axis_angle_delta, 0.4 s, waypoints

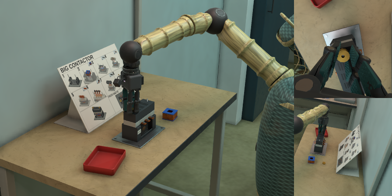R 685 162 151, 0 0 -100, 81 -59 0, 22. Camera -101 1670 937, 39 -83 -40, -90 -43 1

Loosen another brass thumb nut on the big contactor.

position: 0.0 -0.1 0.0; rotation: 0.00 0.01 1.00 51.0; gripper: 1.1
